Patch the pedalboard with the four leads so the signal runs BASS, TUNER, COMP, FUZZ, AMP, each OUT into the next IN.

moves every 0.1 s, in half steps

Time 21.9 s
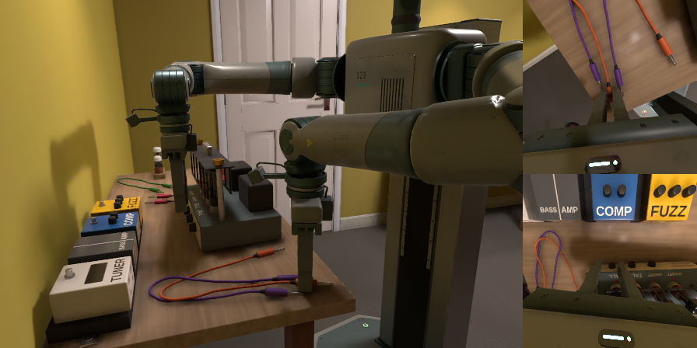C516 R451574444500600500488500599038e445501528 L516594393500600499508501600012e566516326

L501512502502500499500
hold
L501506502
L503496500
L507490499
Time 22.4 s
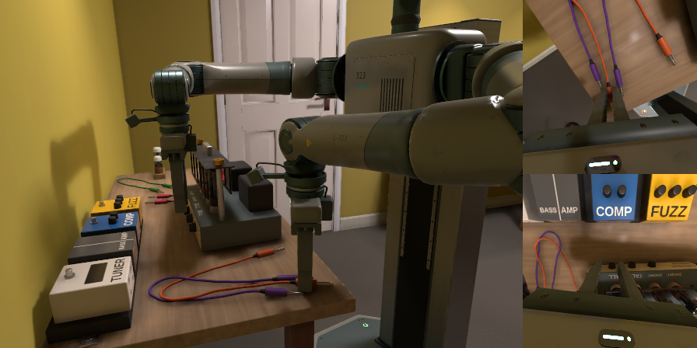C516 R451574444500600500488500599038e445502528 L516594393500600500509500600012e566516326

L514490498
L518494500
L517502502
L511510501
L506512501e500502500
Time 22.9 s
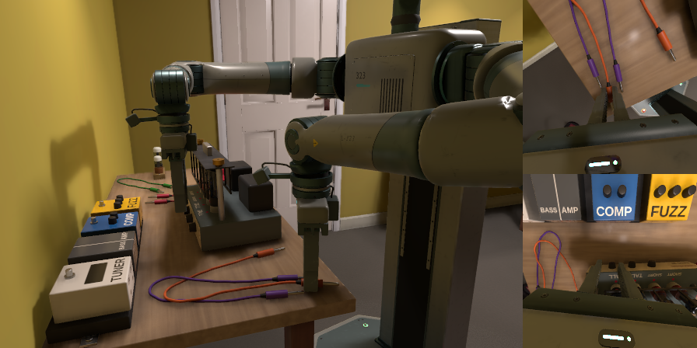C516 R451573444500600500488500599038e445501528 L519595393500600500508500600012e568516325

L503510500
hold
hold
L501500502
hold
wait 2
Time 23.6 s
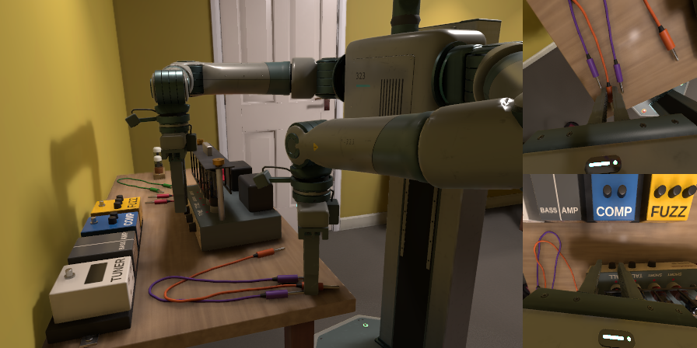C516 R451574444500600500488500599038e445501528 L519596393500600500508500600012e568516325

L501498502500500500511
hold
hold
hold
L501496502
L501478502
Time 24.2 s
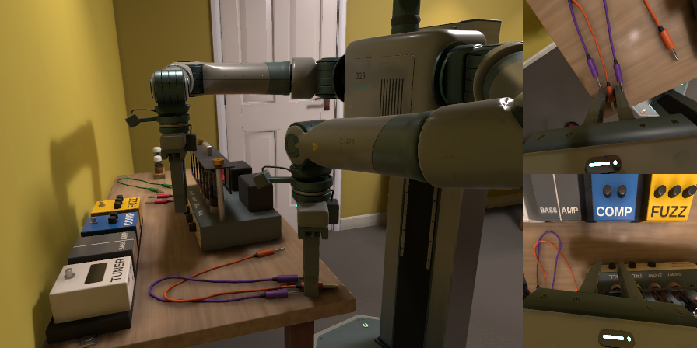C516 R451574444500600500488500599038e445501528 L519596393500600500508500600023e568516325

R503498497 L497456500500498500519
R506496476500504500500 L482438494500494500500
R513494450500508500500 L461434488500486500509
R520496424500512500500 L441448479500480500500
R527498410500514500500 L427464475500476500500
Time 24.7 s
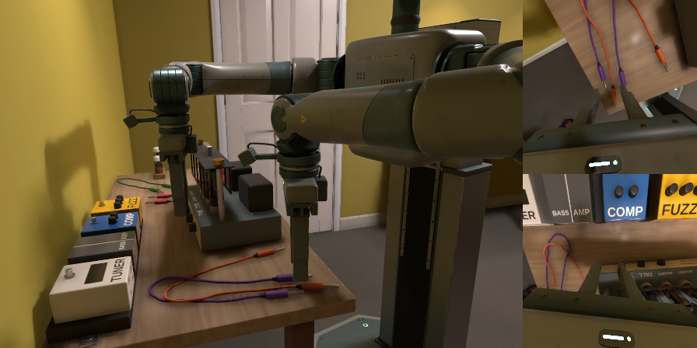C516 R453573435500600500492500600038e445502521 L511584391500600500500500600050e566509325

R530500418500514500500 L433480475500478500500
R529502434498512501500e509500430 L446486482500482500500
R521500462 L467492491498488501500e484494508
Re503498479 L485494497
hold
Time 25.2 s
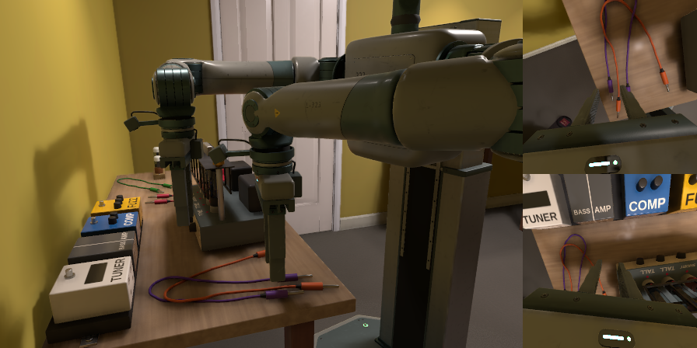C516 R458573424500600500499500600038e447500508 L502582387500600500490500599050e562507327

hold
hold
hold
L501522502500504500469
L500544500500506500500
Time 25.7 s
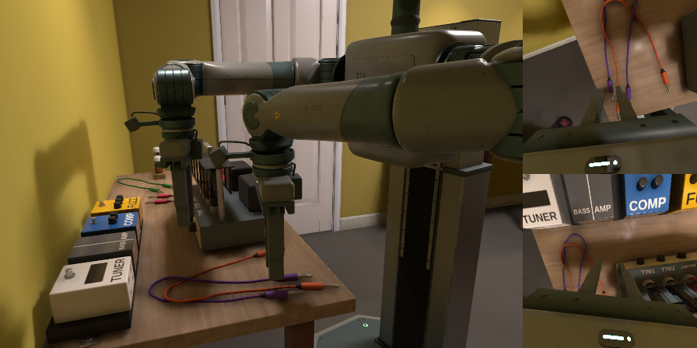C516 R458573424500600500499500600038e446501508 L502584387500600500491500600018e562508327

L500562500500506500500
L500562500
L501550502501504502500
L501536502
L501518502
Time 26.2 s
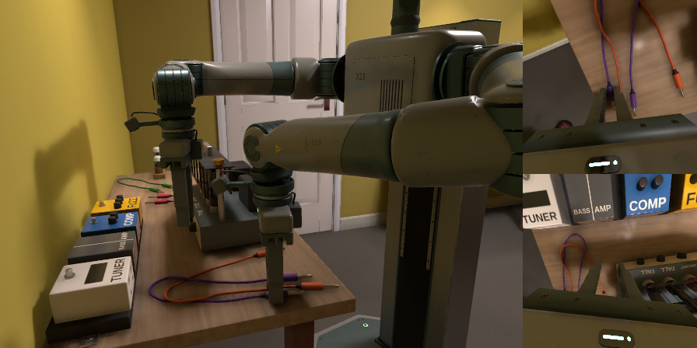C516 R458574424500600500499500600038e446501508 L502595387500600501494499600019e562515328

L501508502498500501500
hold
L501498502500500500481
L501498502500500500500
hold
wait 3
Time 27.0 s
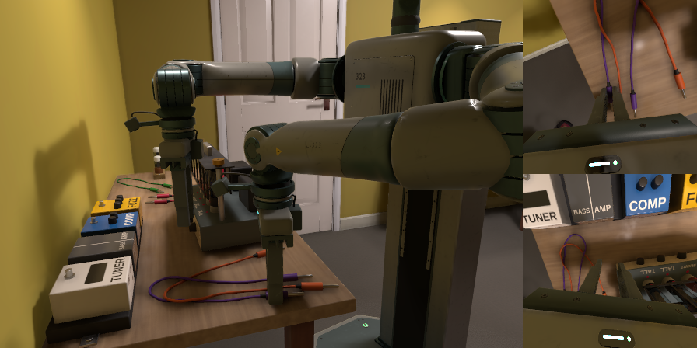C516 R458574424500600500499500600038e446501508 L502596387500600500493500600012e562516328

L501476502
R503498497502500499504 L500454500e499472498
R516490482 L493432488500502500500e503458495
R536484462500500500506 L487426472500506500500e508454494
R569486445 L476436450500510500500e511460491
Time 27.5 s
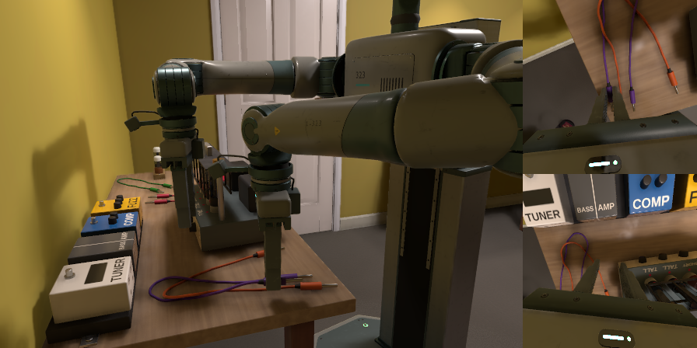C516 R460573421501600500499500600048e447500505 L501587385500600500495500600012e563510327

R601494440 L468450433500512500500
R624512449 L463462427500514500500
R633522460 L460464427500514500500
R637534464e527520420 L459466435498514501500
R634538464499500498503e532522416 L461470447498514501500
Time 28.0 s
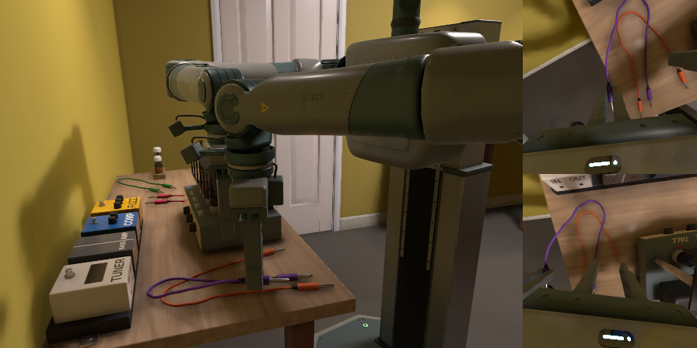C516 R484575411500600500499500600048e452503489 L493578370500600501505499600012e566505325

R622536456 L465474464498514501500
R607530453 L471480480498512501500
R582522455 L477482491498508501500
R563516463 L483486498498506501500
R539508478 L488490502
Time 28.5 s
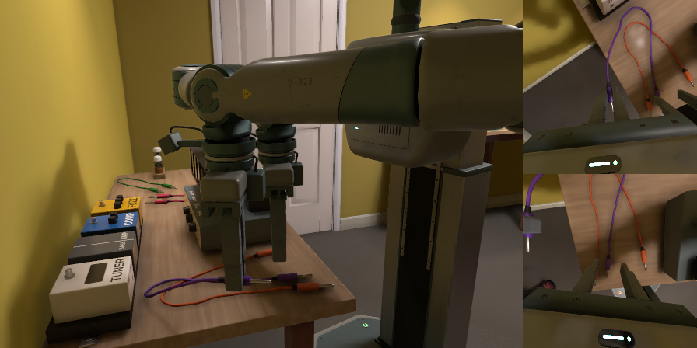C516 R506582401500600500499500600051e460507472 L487574365500600500512500599012e563502327

hold
hold
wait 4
L503498503
hold
hold
